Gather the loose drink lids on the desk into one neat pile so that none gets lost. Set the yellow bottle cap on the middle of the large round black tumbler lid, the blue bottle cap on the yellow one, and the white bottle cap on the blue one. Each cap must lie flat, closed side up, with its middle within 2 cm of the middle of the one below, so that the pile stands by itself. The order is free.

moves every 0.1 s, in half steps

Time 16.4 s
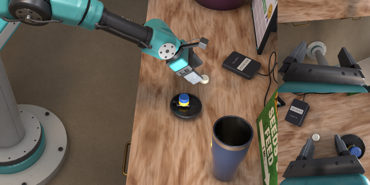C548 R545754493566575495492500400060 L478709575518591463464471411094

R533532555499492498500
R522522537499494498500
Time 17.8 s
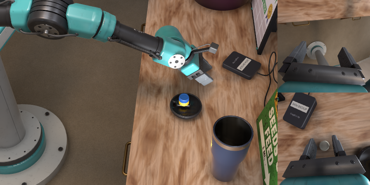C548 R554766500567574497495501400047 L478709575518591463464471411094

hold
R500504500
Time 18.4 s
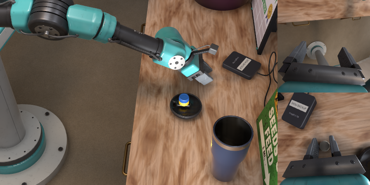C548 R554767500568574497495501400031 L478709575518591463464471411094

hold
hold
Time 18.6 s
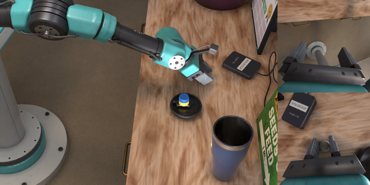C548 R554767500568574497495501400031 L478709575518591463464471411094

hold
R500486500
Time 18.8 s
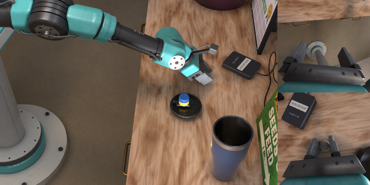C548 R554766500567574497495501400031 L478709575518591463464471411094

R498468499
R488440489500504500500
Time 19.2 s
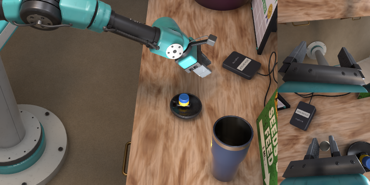C548 R550753496568573495492500400031 L479709575518591463464471411094

R437444438499510502500
R428464428501510502500
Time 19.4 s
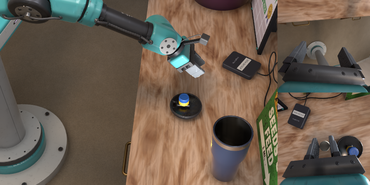C548 R545749491567574493489500401031 L478709575518591463464471411094

R422480423501510502500
R429494430500508500500
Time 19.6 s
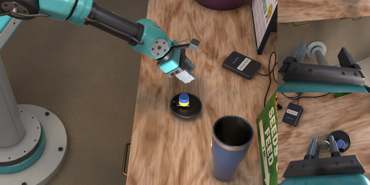C548 R534746481567574490485500401031 L478709575518591463464471411094

R437498438500508500500
R454504453499506502500
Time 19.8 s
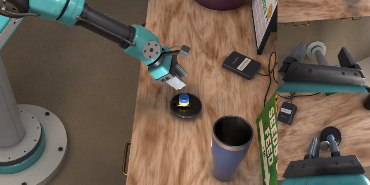C548 R528746474567574488483500402031 L478709575518591463464471411094

R470502469499504502500
R482502482
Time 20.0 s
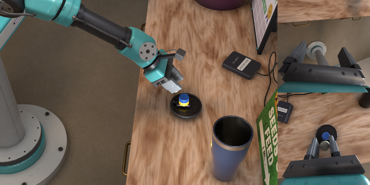C548 R526746472566574487481500402031 L478709575518591463465471411094

R491500490500502500500
hold
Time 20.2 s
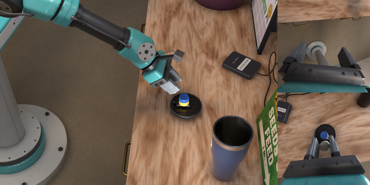C548 R525746471566574487481500402031 L478709575518591463464471411094

hold
hold
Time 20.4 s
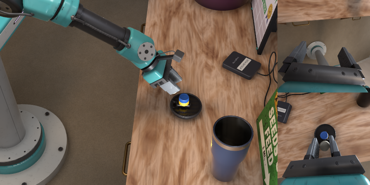C548 R525746471566574487481500402031 L478709575518591463464471411094

R512500498
R524502495
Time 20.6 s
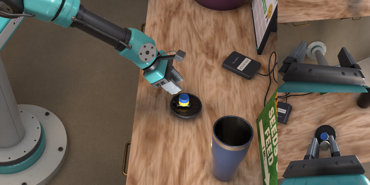C548 R527746471566574487481500402031 L478709575518591463464471411094

R536510493
R544516493
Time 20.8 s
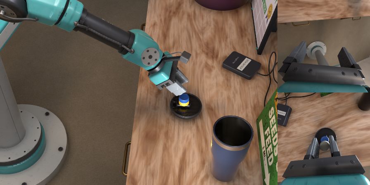C548 R531748470566574487481500402031 L478709575518591463465471411094

R534524494
R515524495
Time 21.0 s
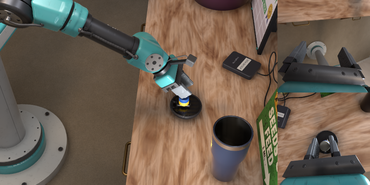C548 R534750469566574487481500402031 L478709575518591463465471411094

R506520498
R500516500
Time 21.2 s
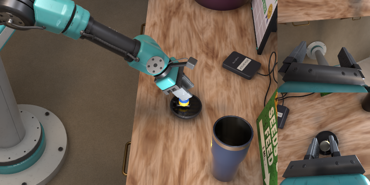C548 R534752469566574487481500402031 L478709575518591463464471411094

R500508500
hold
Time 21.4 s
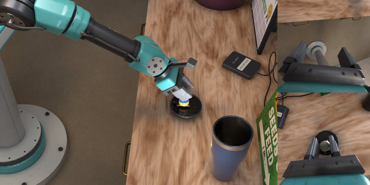C548 R534753469566574487481500402031 L478709575518591463464471411094

hold
R499502498500500500516
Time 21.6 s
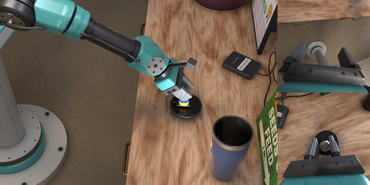C548 R534753469566574487481500402031 L478709575518591463464471411094

hold
hold
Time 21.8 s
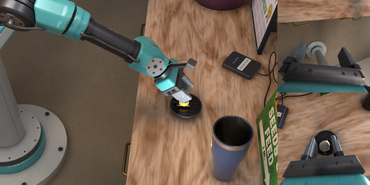C548 R534753469566574487481500402046 L478709575518591463464471411094

hold
hold
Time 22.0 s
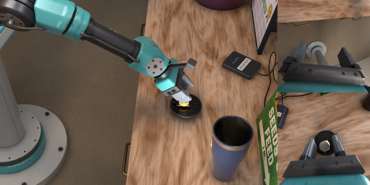C548 R534753469566574487481500402047 L478709575518591463464471411094

hold
R498494501500500500540
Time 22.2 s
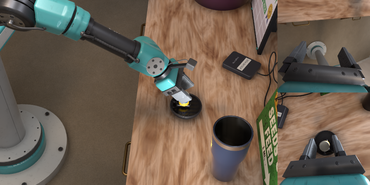C548 R534753469566574487481500402047 L478709575518591463464471411094

R494482502500500500540
R483462505500500500540
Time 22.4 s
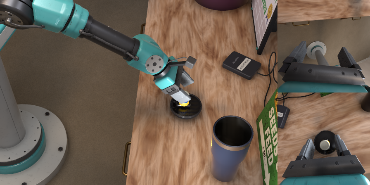C548 R533750469566574487481500402065 L478709575518591463464471411094

R467442508500500500534
R450426509
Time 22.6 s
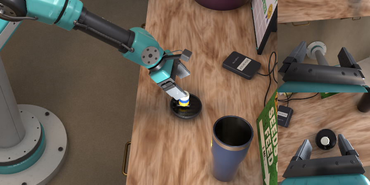C548 R529743470566574487481500402083 L478709575518591463464471411094

R439424512
R437430513
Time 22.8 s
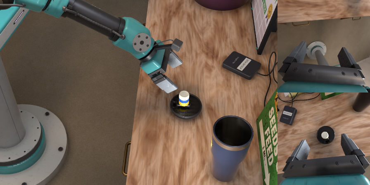C548 R522735472566574487481500402094 L478709575518591463464471411094

R443442511
R453456510
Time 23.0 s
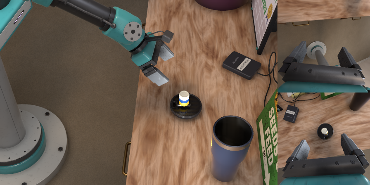C548 R516729473566574487481500402094 L478709575518591463464471411094

R467472508
R480484504
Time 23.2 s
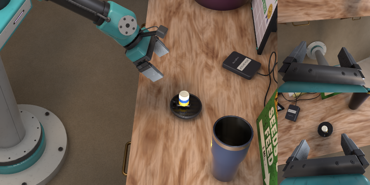C548 R513726473566574487481500402094 L478709575518591463464471411094

R490492501
hold
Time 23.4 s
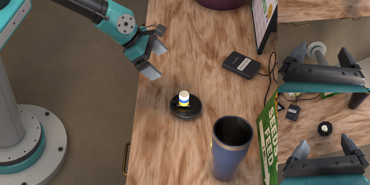C548 R512726473566574487481500402094 L478709575518591463464471411094

hold
hold
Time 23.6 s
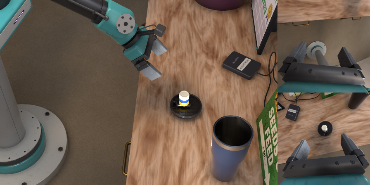C548 R512726473566574487481500402094 L478709575518591463464471411094

R500500500
hold
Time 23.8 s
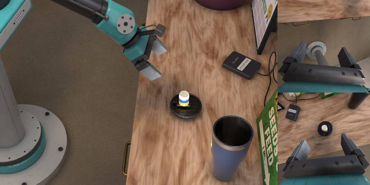C548 R512726473566574487481500402094 L478709575518591463464471411094

hold
hold
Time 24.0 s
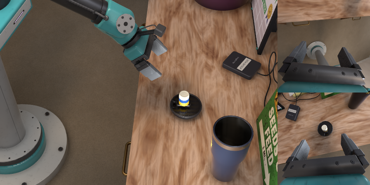C548 R512726473566574487481500402094 L478709575518591463464471411094

hold
hold
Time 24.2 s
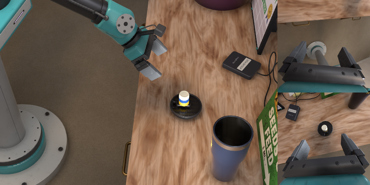C548 R512726473566574487481500402094 L478709575518591463464471411094

hold
hold
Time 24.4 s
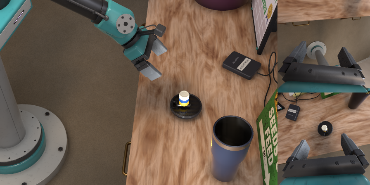C548 R512726473566574487481500402094 L478709575518591463464471411094

hold
hold
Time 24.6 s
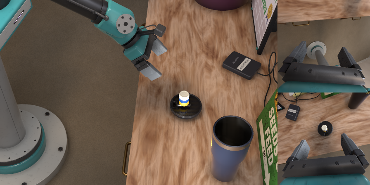C548 R512726473566574487481500402094 L478709575518591463464471411094

hold
hold
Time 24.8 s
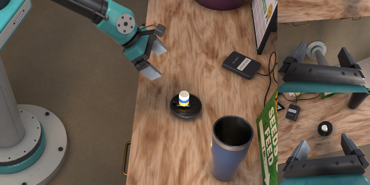C548 R512726473566574487481500402094 L478709575518591463464471411094

done
